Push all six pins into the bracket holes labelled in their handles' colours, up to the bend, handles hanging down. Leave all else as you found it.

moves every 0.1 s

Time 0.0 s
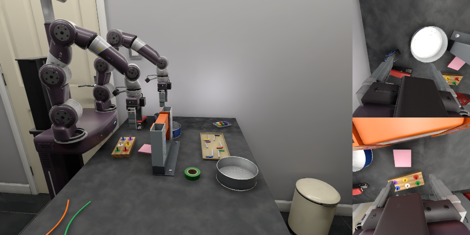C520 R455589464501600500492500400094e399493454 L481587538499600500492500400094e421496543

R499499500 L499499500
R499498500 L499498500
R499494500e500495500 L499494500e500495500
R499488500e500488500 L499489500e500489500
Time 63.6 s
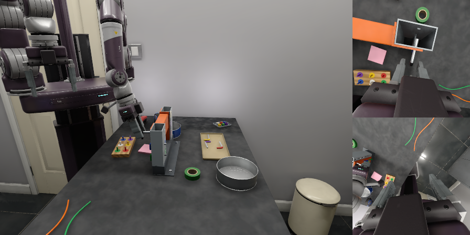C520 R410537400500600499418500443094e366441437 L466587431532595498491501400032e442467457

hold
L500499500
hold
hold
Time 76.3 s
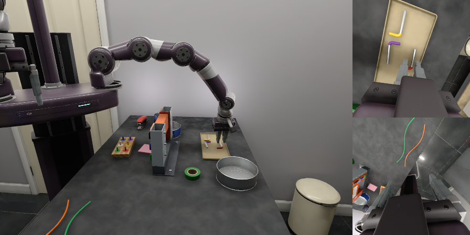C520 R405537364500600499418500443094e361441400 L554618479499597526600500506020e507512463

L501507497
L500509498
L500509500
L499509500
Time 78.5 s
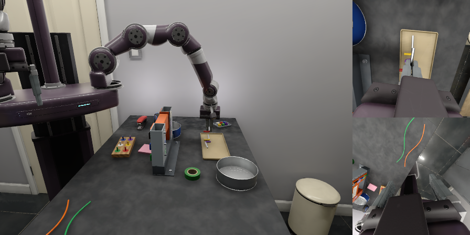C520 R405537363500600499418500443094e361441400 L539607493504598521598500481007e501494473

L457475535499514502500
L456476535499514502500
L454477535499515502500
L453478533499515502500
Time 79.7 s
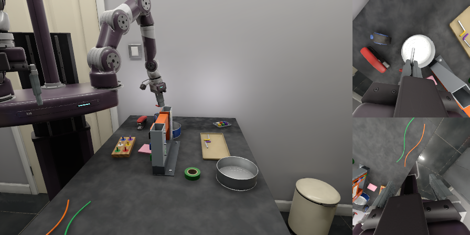C520 R405537364500600499418500443094e361441400 L476586524517598508550498413007e459462506

L453511473501530498500
L465519459501529498500
L480524452501525498500
L491526451501521498500
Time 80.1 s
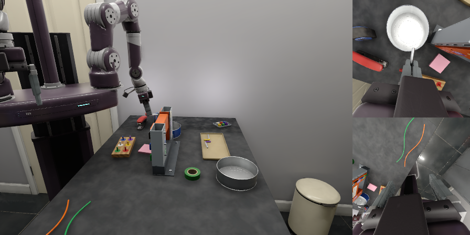C520 R405537364500600499418500443094e361441400 L463595507523597502512499401007e447468501

L499525457501518498500
Re501500500 L503522465501514498500e506522486
L505517476500510499500e511517496
Re499501501 L505511486500506499500e511512500
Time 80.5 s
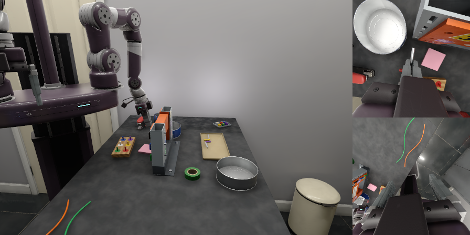C520 R405537363500600499418500443094e361441400 L465604494525597498492500400007e449478494

L503506493
hold
L499499499
R499500499
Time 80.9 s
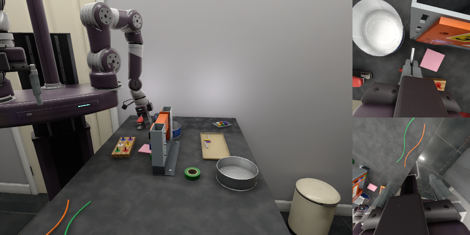C520 R405537364500600499418500443094e361441400 L465605493526597498491500400007e450480494

hold
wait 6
L500500499
hold
hold
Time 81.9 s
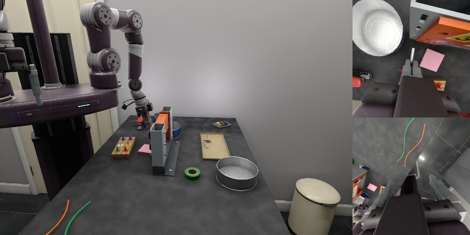C520 R405537363500600499418500443094e361441400 L466605493526597498491500400007e451480494

L500499499
hold
L500500498
L503502492e508503499
L506504486e514506496
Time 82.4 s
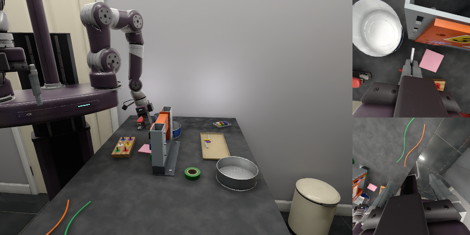C520 R405537364500600499418500443094e361441400 L466606491525597498491500400007e452481494

L509504489e514505496
L509501494e510502497
L505499498499500499500e504500499
Le500500501
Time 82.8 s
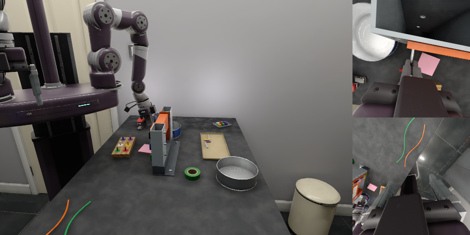C520 R405537363500600499418500443094e361441400 L470607488526597498491500400007e457482492

hold
hold
hold
L502500499
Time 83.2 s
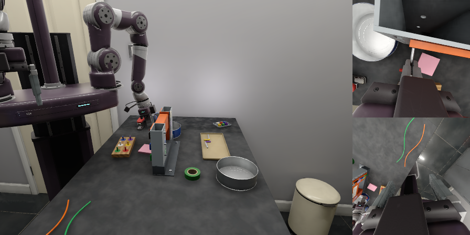C520 R405537364500600499418500443094e361441400 L470607489526597497491500400007e456482492

L503500499
L504500499
L505499500
L505499500
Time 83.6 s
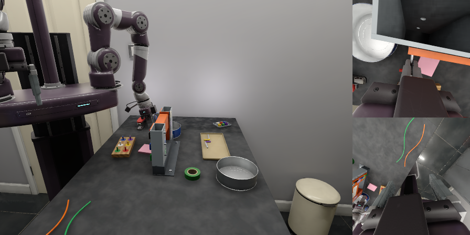C520 R405537364500600499418500443094e361441400 L470607488525597497492499400007e458482492

hold
hold
L501500500
L498500500
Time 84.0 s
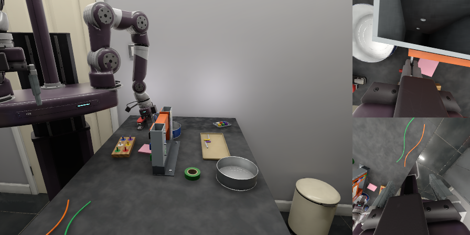C520 R405537364500600499418500443094e361441400 L471607489525597497492500400007e458482492

L497499500
L498499501
hold
hold
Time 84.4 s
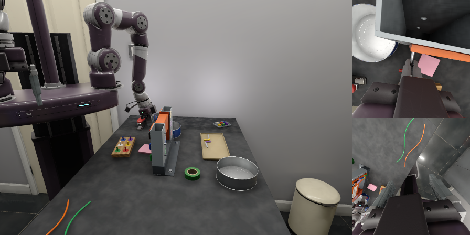C520 R405537363500600499418500443094e361441400 L470607489526597497491500400007e457482492

hold
L501499499
L503499499
L504499499
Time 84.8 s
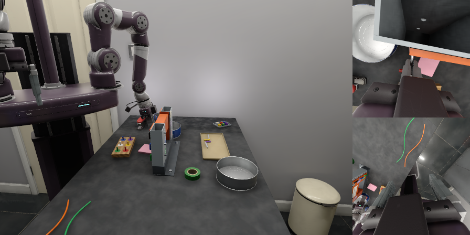C520 R405537364500600499418500443094e361441400 L471607489525597497492500400007e457482492

L505499500
hold
hold
hold
L501500500
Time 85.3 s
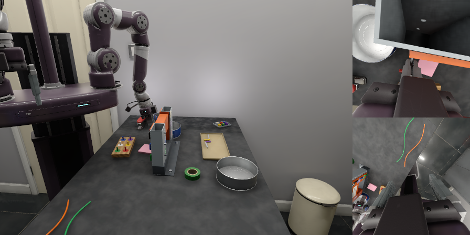C520 R405537364500600499418500443094e361441400 L471607489525597497492499400007e458482492

L498500501
L498499500
L499498499
L501498499
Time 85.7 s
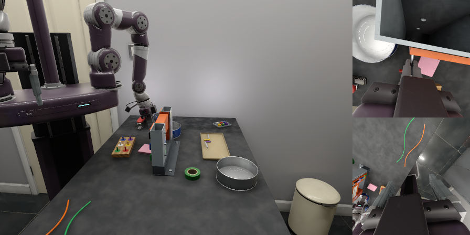C520 R405537363500600499418500443094e361441400 L471607489526597497491500400007e457482492

L503499499
hold
hold
L500499500
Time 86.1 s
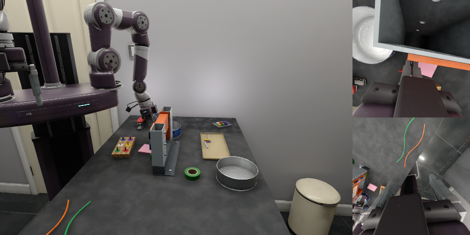C520 R405537363500600499418500443094e361441400 L471607488526597497491500400007e458482492

hold
hold
L506499499
L511500498
L508500498
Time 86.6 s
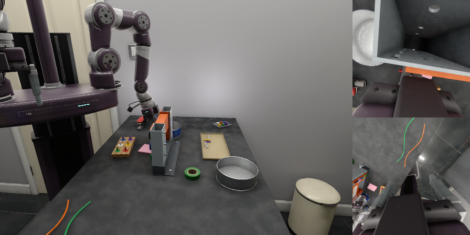C520 R405537363500600499418500443094e361441400 L474607488526597498491500400007e460482490

L502500499500500500533
hold
hold
hold
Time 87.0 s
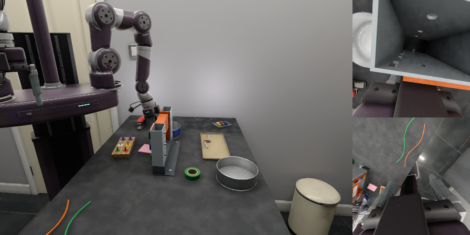C520 R405537364500600499418500443094e361441400 L475607488526597498491500400040e460482490

L499498500
L500493500
L498489500500500498500
L487493501499500490500
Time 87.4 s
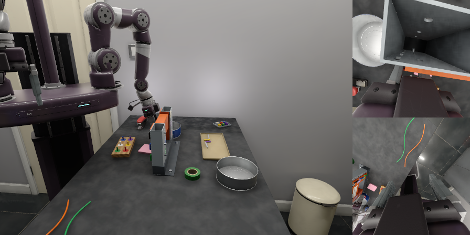C520 R405537363500600499418500443094e361441400 L474604488529596497491500400040e459479490

L478500502498500482500
L484508501499500486500
L495514500e494522518
Re500500500 L500516499e506519512
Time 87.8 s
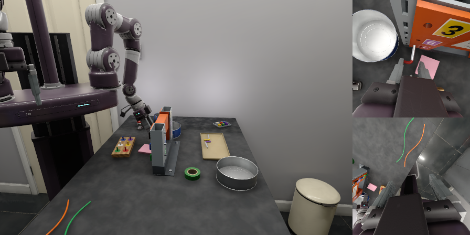C520 R405537364500600499418500443094e361441400 L469608489544590496491500400040e449487501

L501513499e506515508
L501510498e505510504
Le502503501
hold
